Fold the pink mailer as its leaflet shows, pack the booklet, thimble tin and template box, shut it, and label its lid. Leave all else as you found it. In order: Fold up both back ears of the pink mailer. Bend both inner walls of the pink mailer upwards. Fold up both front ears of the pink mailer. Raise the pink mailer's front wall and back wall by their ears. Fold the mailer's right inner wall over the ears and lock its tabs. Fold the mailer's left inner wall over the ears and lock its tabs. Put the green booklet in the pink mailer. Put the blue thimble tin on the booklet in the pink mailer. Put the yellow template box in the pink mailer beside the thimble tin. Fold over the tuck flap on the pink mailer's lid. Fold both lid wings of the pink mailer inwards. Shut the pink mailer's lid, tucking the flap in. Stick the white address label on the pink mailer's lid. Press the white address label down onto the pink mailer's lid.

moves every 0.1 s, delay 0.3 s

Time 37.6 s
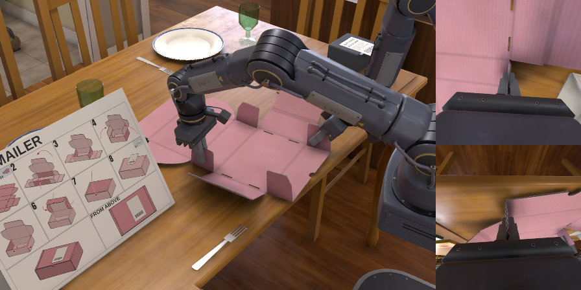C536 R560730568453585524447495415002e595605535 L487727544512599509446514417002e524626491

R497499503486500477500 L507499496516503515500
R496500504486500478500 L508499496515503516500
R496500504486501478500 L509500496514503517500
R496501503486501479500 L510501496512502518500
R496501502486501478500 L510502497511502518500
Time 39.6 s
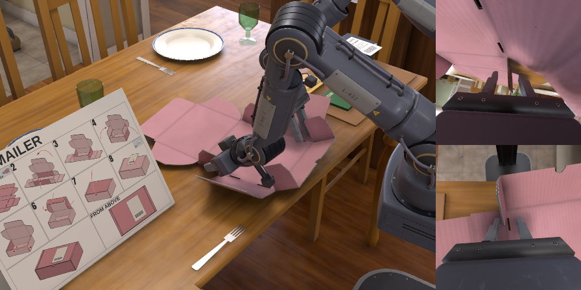C536 R555729572533591474443498418035e588618580 L494725539456569558430514430045e532611483

R505499498521501532500 L496500503467498483500
R504499498521501532500 L495500503473496478500
R503499497520501532500 L495502501479496473500
R503500497520501531500 L496502501484496470500
R503499498519501530500 L497501502489497470500
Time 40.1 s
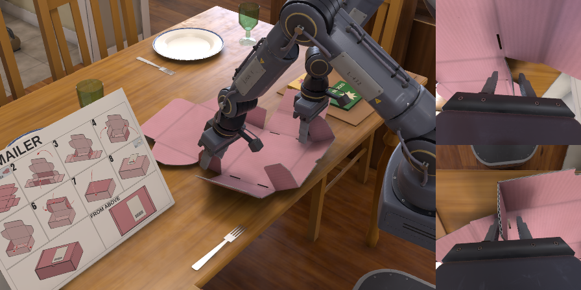C536 R556729571484598507443496418039e597600560 L491726541482597516434500425042e536609496

R502498499518501527500e495544415 L498500502493499472500
R502498500515501523500 L498500502495500475500
R502498500512501518500 L499500501496500481497
R502498500507500511500 L500500501497500488497
R502499500503500505500 L501499500499500495497
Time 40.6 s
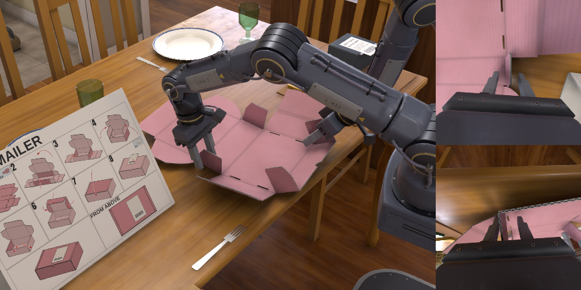C536 R558729570440572536444494417038e595616517 L489727543534594497441519421042e525636502

R501500500501500502500
L501499500500500500500
hold
hold
hold
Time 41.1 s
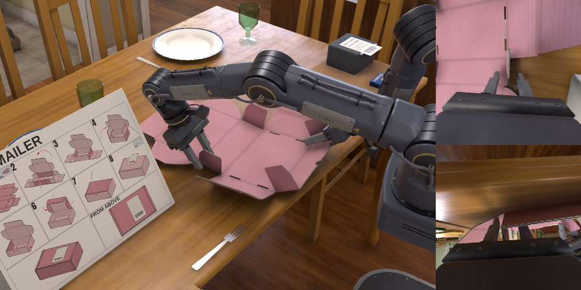C536 R558729570433562540444494417038e596624508 L488727543544590495443524421039e523645504

R509497497498500499482 L509499497496499494481
R516495496497499498462e503489504 L516500494493498488461
R513496497 L513501495495499490500
R505498499499500499500
hold
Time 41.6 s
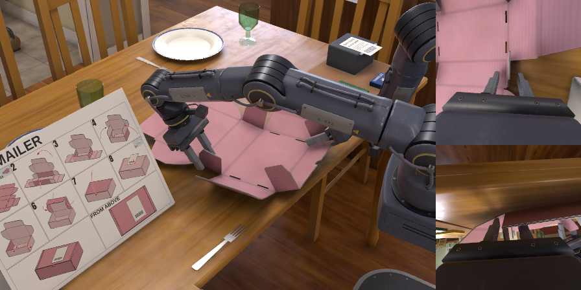C536 R561728569434565539445493417038e597621509 L491727542552585492446524419039e523651506

hold
hold
hold
hold
L501500500500500501500
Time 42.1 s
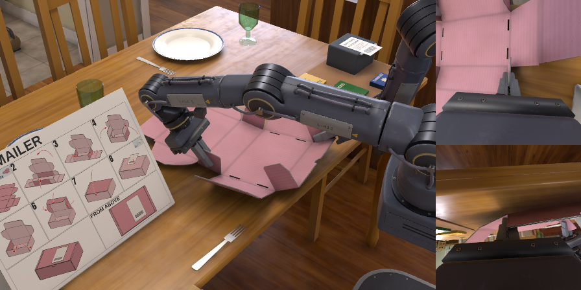C536 R562727568435565538445493417002e597620509 L492727541555583491447525419002e523654507

R500502501499499495500 L502499499503500505500
R499505501497498489500 L503498498506500510500
R498504502494498484500 L505498498508500516500
R497502502491498482500 L506498497509500519500
R497501503489499479500 L507499497511500521500
R496501503488499478500 L508500496513501523500
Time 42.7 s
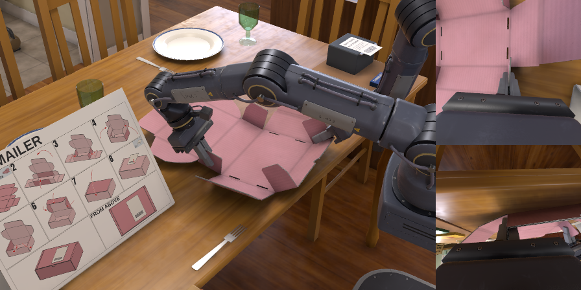C536 R561729568443575533446496416002e596613518 L493726541544590497445524420002e523638501

R496501503487499477500 L509501496514501524500
R495501503487499477500 L510502496515502524500
R495501503487498477500 L510503496514502524500
R495501503488499479500 L510504496514501524500
R496501502489499481500 L511505496513501523500
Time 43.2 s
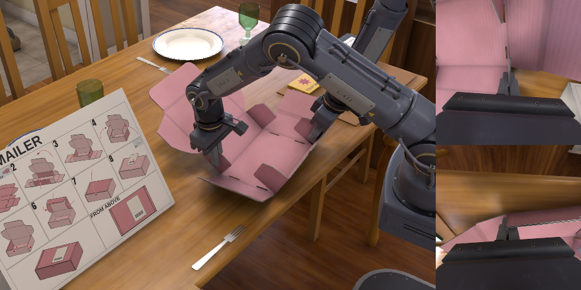C536 R559730570478597513447499415002e597599553 L497725538503598521436517425002e532611486

R497502500490499483500 L512506496512500522500
R498502500491499486500 L512507497511498521500
R499502499493500489500 L512508499509496519500e502511537
R500501498495500493500 L511508500508492517500e500519540
R500501498497500495500 L510508501507488515500e500524543
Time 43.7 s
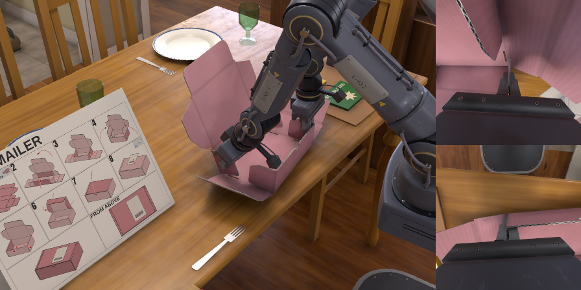C536 R557730572512599493450500414002e593607573 L501725536460581543433506426002e539603491

L509507503506488511500
L507507503505490508500
L505506503503493505500
L504506502502496504500
hold
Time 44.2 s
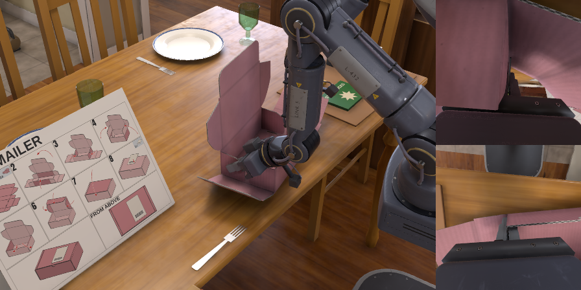C536 R557730573517598491451500413003e592609575 L504726535433562541448500415002e540612508

hold
L503505501502499504500
L503504501
L502504501502500505500
R501500495498501497522 L501503500503500505500
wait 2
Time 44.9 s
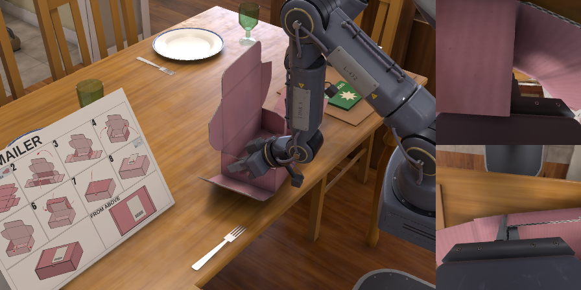C536 R557730573517598491451500413002e592609575 L504726536431561540450500414002e540613510

hold
hold
hold
R501498498
R500486499501501502500
R500473500503502505503
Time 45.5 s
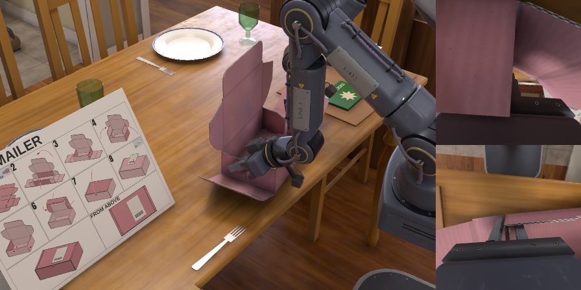C536 R556731572519598489450500413024e591610575 L504726536431560541449500414002e540613510

R501461504504503508500
R502456508504503510497
R505462520502503512500
R509473532500502515484
R513482543498501517500
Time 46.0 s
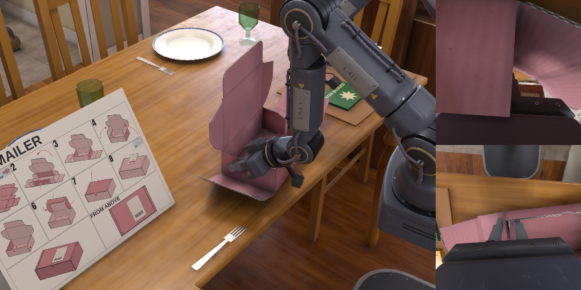C536 R556718573510599492447499415027e602597573 L504726536431560540450500414002e540613510

R514487547497500518496
R515494548496500516500
R516500546496500514500
R517510544496501512500
R517519540495501510500
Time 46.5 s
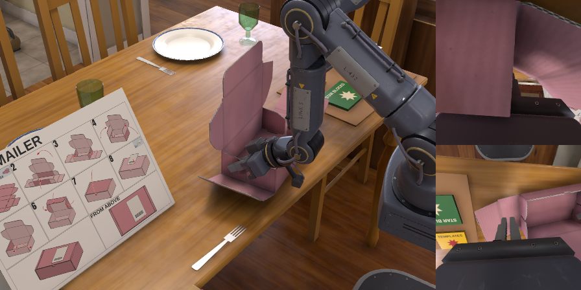C536 R562706593481598490448481417006e625590590 L504726536431560540449500414002e540613510

R513530529495501507500
R508538518496501504500
R503538506498500502500
R501534500499500502500
R500522498
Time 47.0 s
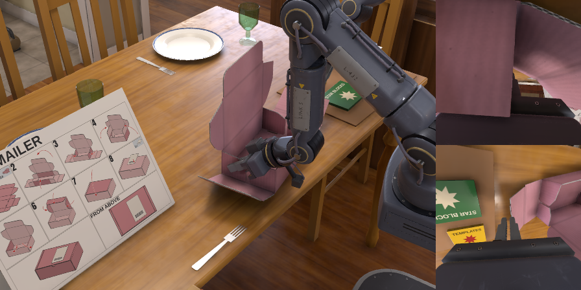C536 R569716612464591482452465420006e635601612 L504726536431560541449500414002e540613509

R500513498499500500500
R500506499
R500502500500500500500
hold
hold
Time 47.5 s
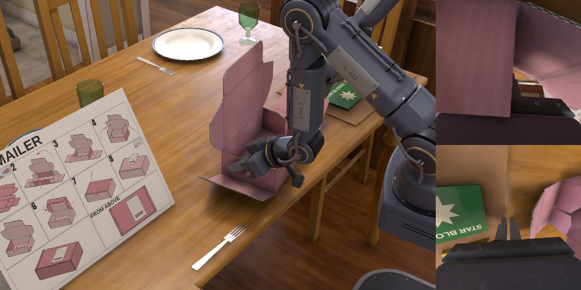C536 R569730613462590480452462421006e633610619 L504726536431560540449500414002e540613509

hold
hold
R500499498
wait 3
R489495490494500506540
R478491481487499512540
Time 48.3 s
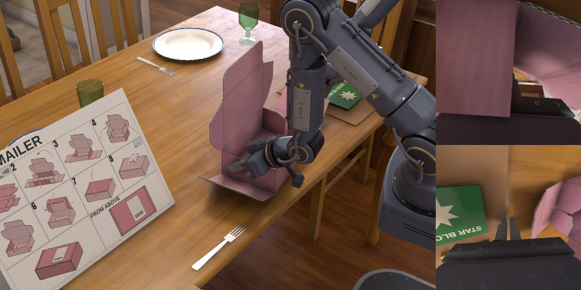C536 R569730613462590480452462421006e633610619 L504726536431560540449500414002e540613510

R479485478482499513540
R484480478480500512540
R486477477483500511500
R486479476487500509500
R481480471490500506500
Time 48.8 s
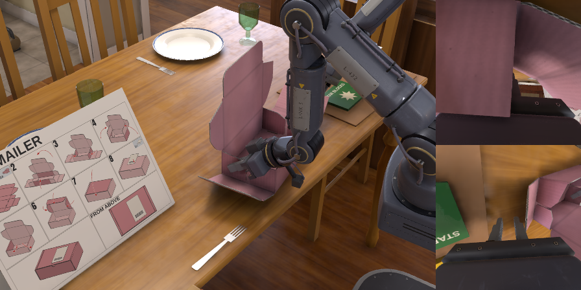C536 R561724605448576460461438432039e643620628 L504726536431560540449500414002e540613509

R477482467492500504500 L500504500
R474485465
R475491467
R477497471502500500500
R480502476504500498500
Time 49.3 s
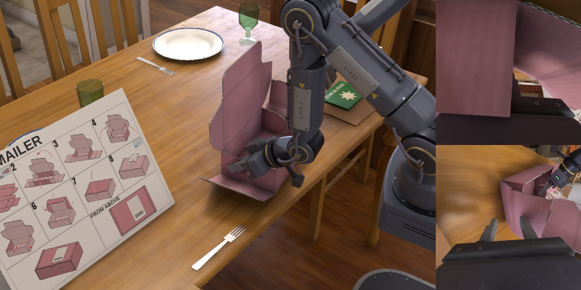C536 R551715590441562448468424444050e642625630 L504726535431560540450500413002e540613510

R483505484508501496500
R484507489511502495500
R487508494515502495500
R490508498518503494500
R492509499522504494500
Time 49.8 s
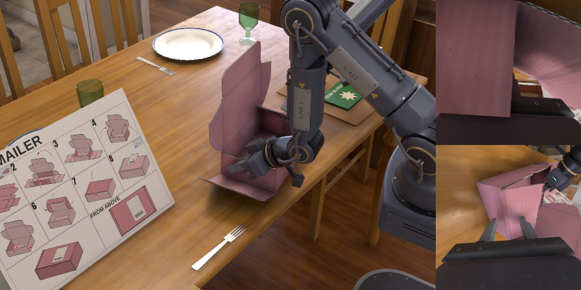C536 R541716579444570456464431437050e626620622 L504726535431560539451500413002e540613510

R491509500524504495500
R491510500525504496500
R491512502525504496500
R491513503525503497500
R492513505524502498490
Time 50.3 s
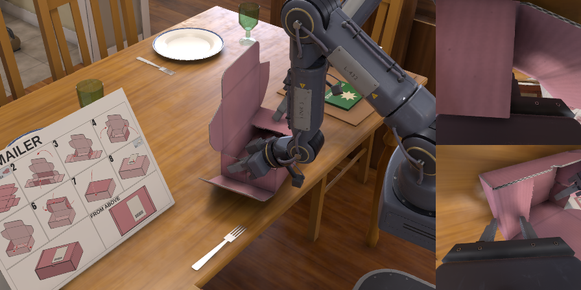C536 R537720578450586489454463419050e606603592 L504726535430560538452500413002e540613510

R496514508521501499460
R501515512515500501460
R504513512509500501460
R505508510504501500460
R504503506501501500468
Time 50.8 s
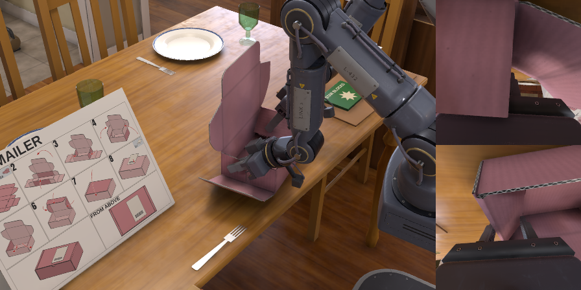C536 R534726581453585524451497413047e592606553 L504726535431561539450500413002e540613510

R502502501
hold
hold
R501508499500501500497
R501514500
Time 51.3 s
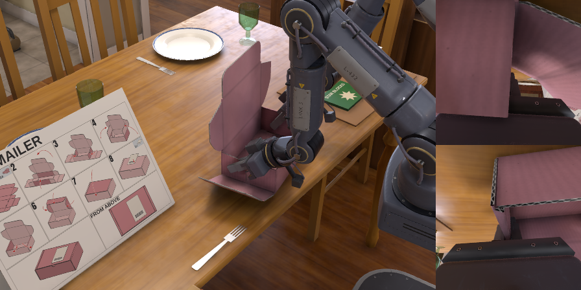C536 R535728585452584527451500413009e590607555 L504726535431561540450500413002e540613510

R502520500
R502525500
R502527500499501499508
R502526500
R501520501501501500508
hold
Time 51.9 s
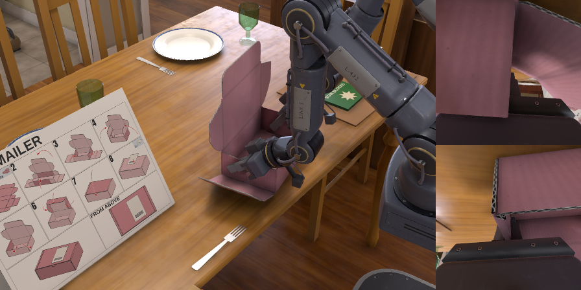C536 R535730585451583527452500413010e589609556 L504726535431561540450500413002e540613510

hold
hold
R499509502501501502490 L501503501502501505528
R499503501 L502501501502501504500
R499502502501501502500 L507492498500500501500
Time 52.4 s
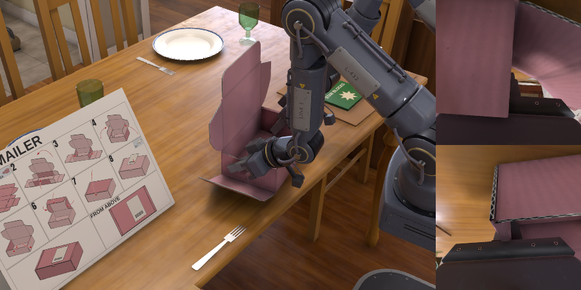C536 R536732584455586525451500413010e589609556 L504726535431561540450500413002e540613510

L514480495498500496523
R499502502 L518466489498500490500
L519459483498500483492
L514461475499501478500
L508469470500502477480
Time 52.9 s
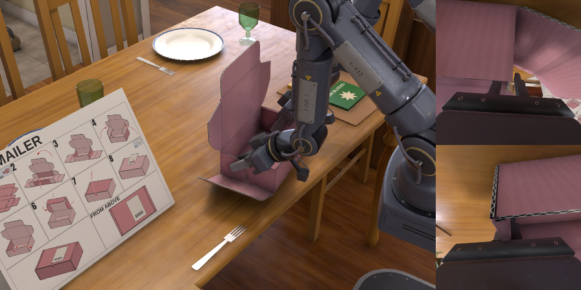C536 R536732585456586525451500413009e589609556 L509719533436567538450502413030e546602503

L499481469500502481500
R500502500 L492491470500502486500
L489497471499502488500
L486498468499502488500
L484500463499503487500e492513461
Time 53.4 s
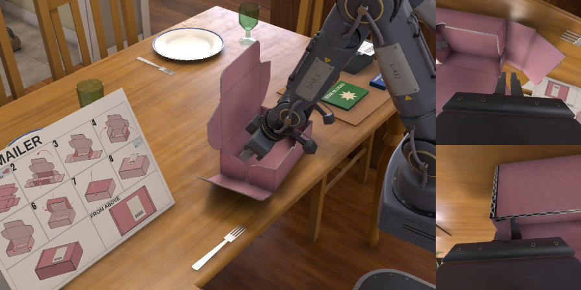C536 R536732585456586525451500413009e589609556 L511706519465585539451519415010e556587467

L482505460500503486497e489515471
L481513461501503487500
L481523463501502489500
L486533473501501492500
L493539484501501495500
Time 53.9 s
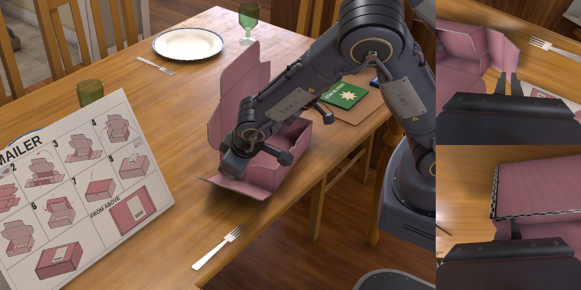C536 R536732585456586525451500413009e589609556 L502708499488591540453530417010e551594448

L499537494501501497500
L501532499
L501521502500500499500
L502512501
L501505500
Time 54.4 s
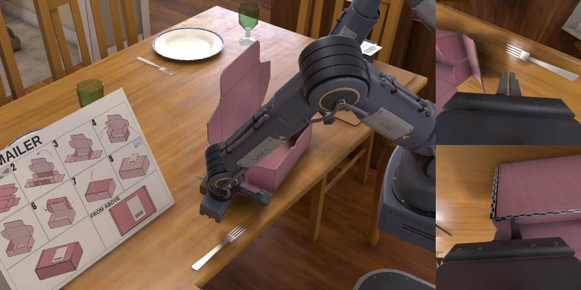C536 R536732585456586525451500413009e589609556 L497726492498590543454537419004e538609442

L501501500
hold
hold
L506496513509498498540
L512493525517497494540
L513487526520498491540
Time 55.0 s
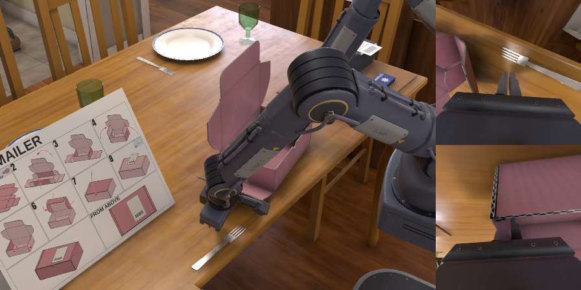C536 R536732585456586525451500413009e589609556 L498729492498591542454537419004e536612442

L513480525521500490540
L513478524518500491533
L515479525514500493500
L516481530510500495500
L517482536508500496500
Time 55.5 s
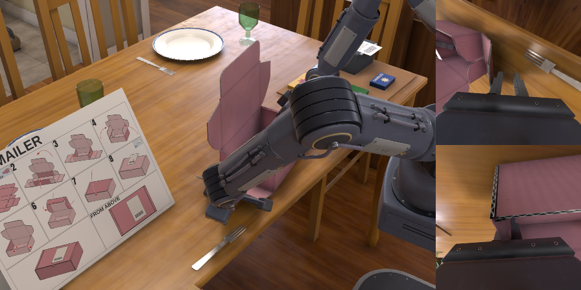C536 R535732585456586525451500413009e589609556 L503723503508573568463565434038e537621430

L515486539504500498500
L515490539
L514497535498500501500
L510502530496500502500
L505505524493499505500
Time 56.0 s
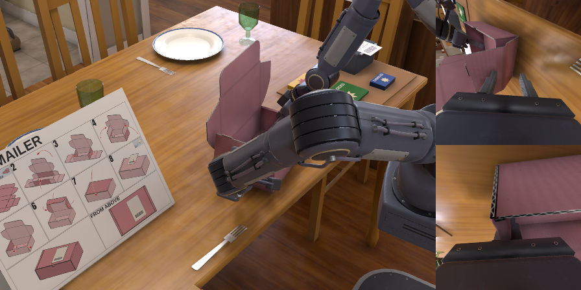C536 R536732585456586525450500414009e589609555 L510714521513562577469576444049e535621433

L501507519490498508500
L499507514487498510500
R500502499501498502500 L497508510485497512500
L496508507484496516500
L496509507484496518500
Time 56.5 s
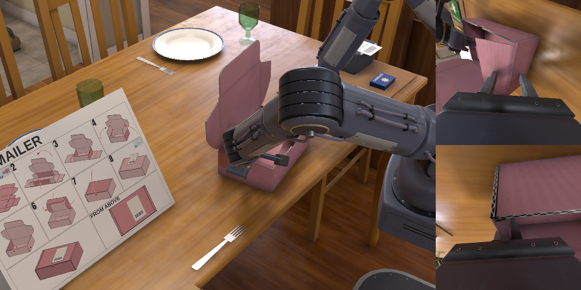C536 R536732585456586526449500414009e589609555 L514716534506572569464566435049e532615448

L495509507483496519500
L494509506484496519500
L493510505485497520500e523488573
L493512503485498520490e523498569
L492513498488499517490e514507551
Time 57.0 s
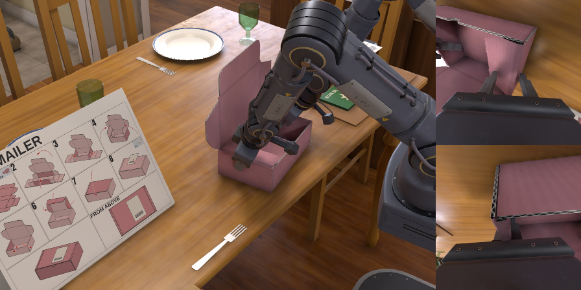C536 R536732585456586526449500414009e589609554 L511721538479587545454532417050e539600480

L492514493492499513490e502512531
L493512490496500508500e494512513
L494508491499500504460e492509503
L497504495e495505499
Le498502500
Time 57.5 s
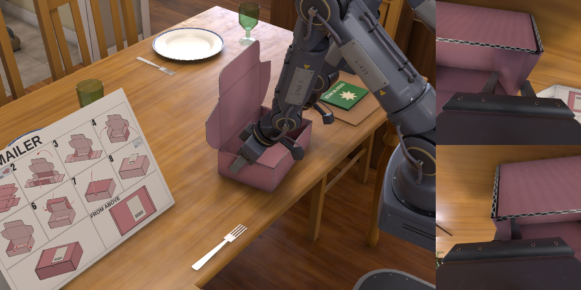C536 R536732585456586525450500413009e589609555 L508727537453584527452501412040e544603502

L499501497499499500500
hold
L500502498
hold
hold
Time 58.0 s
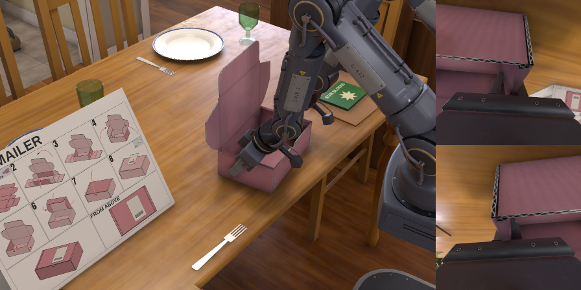C536 R535732584456586525450500413009e589609555 L506728535452583528452502412017e542604500

hold
L502508501500500500497
L502514502
L502518502
L502521501500500499508
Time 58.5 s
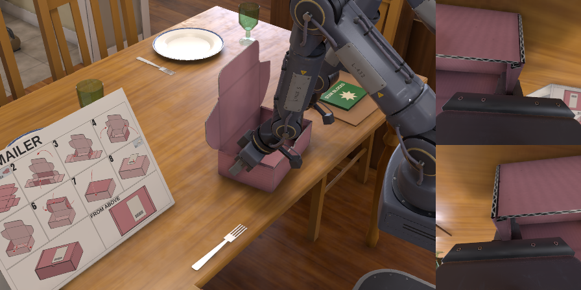C536 R535732585456586525450500413009e589609555 L506728535452583527452500413009e543604501

L502522501500499499500
L500517502
hold
hold
hold
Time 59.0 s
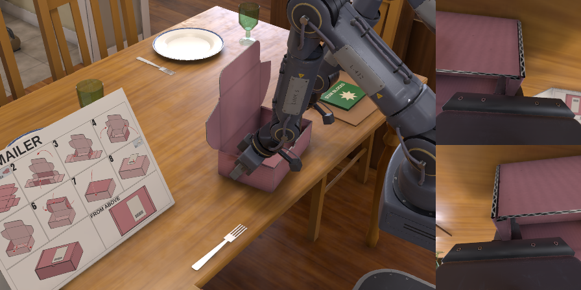C536 R536732585456586525450500413009e588610555 L507731535454585526451500413010e542606502

R497498501501499502521 L499505503501499502520
R495494502502498502500 L499496503501499501500
R495493502 L499494503
R499492499 L501493501501500502500
R505485497499500499500 L506485497499500500500
R511475495497500496512 L510473495498500497500
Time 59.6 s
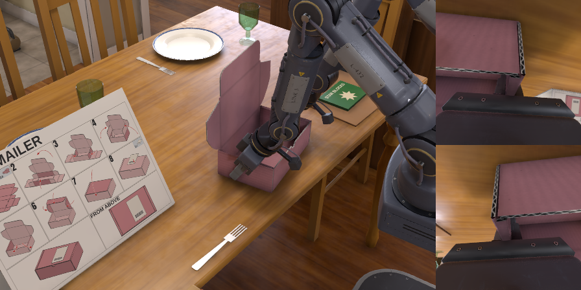C536 R534731586455586526451501413009e589609555 L506731535455586525452500412019e543605503

R515464494496499493500 L513462491495501494500
R519458496496497490512 L513455487493504492500
R522464507497490488500 L507453484491513494500
R524476519498483486514 L498456478489522496500
R525484528499479485500e515488533 L490460474486528497500
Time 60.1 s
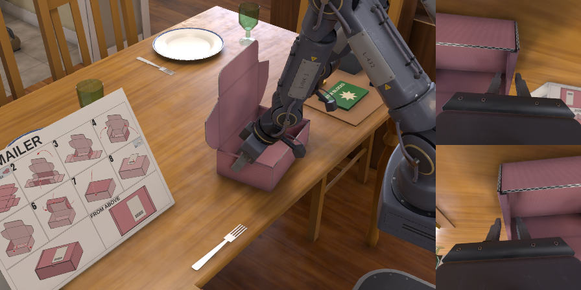C536 R538718583461589522453501412039e599597550 L510718532460589521450499413030e561591503

R527487532500475485514e513492534 L487460471485532498500
R530490533500474486500 L486463474486532499500
R533493534500474488511 L486465479487531499503
R536498535500473490500 L485468487489530500500
R539502534500472492509 L486471494491529501506
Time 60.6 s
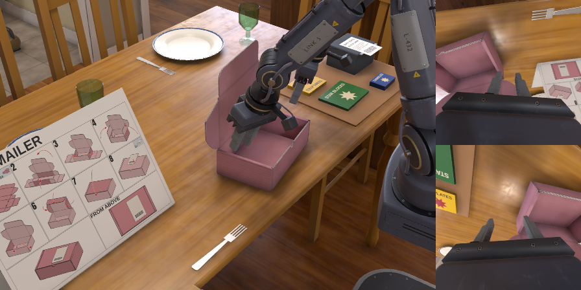C536 R551707596480597509488507401072e609590566 L507696520475595516417487446030e573582492

R541504534500471494500 L486473498492529501500e496500491
R543505534500471495510 L486473501493528501500e495501495
R542505534500471496500 L486474502494528501500
R542505534500472495506 L485474502494528501504
R537505529500475496500 L487478501495524501500
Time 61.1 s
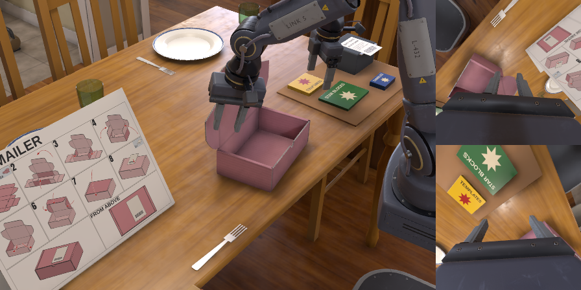C536 R571707614493600502539505408098e620590585 L499680515481598510402481501036e571580484

R528504522500481497500e510504515 L490483501496518501500
R519502514500487498500 L494489500497512500500
R512500508500492498500 L497493500498507500500
R506500504
L500499499500501500500
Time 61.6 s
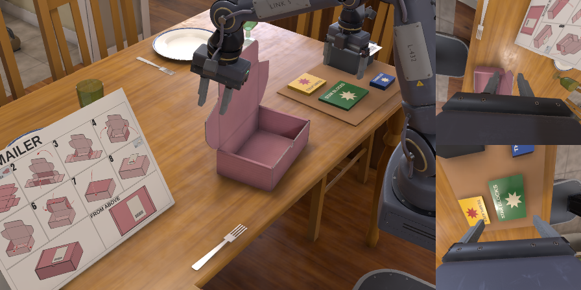C536 R590710629499600500575501434108e628591596 L492668516484598509412482543040e568581482

hold
hold
L501499500
hold
R500505499
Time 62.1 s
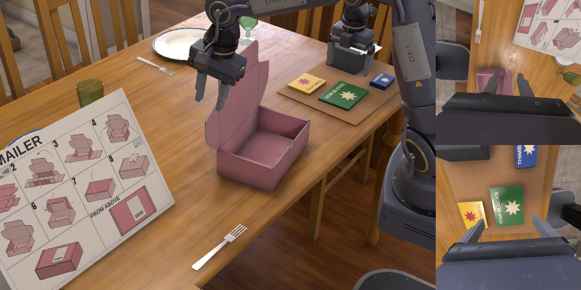C536 R592710631500600500578500437108e629591596 L492667516485599508414483548040e568581482

R500516500
R501528500
R501538500500499501500
R502540499
R501534499
R501524500
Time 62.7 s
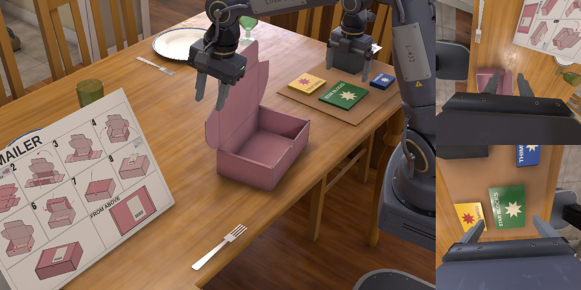C536 R592718631500600500578500437108e623597601 L492667516485599508414483548040e568581482

R501515500
R501507499
R500502499
hold
hold
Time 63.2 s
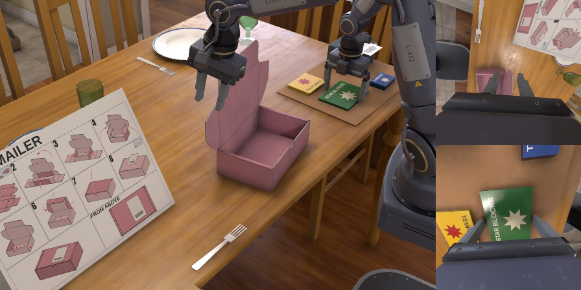C536 R592733631500600500578500438108e618605606 L492667516485599508414483548040e568581482

R501499499500500500497
hold
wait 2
R501500500500500500497
hold
R500499500500500500497
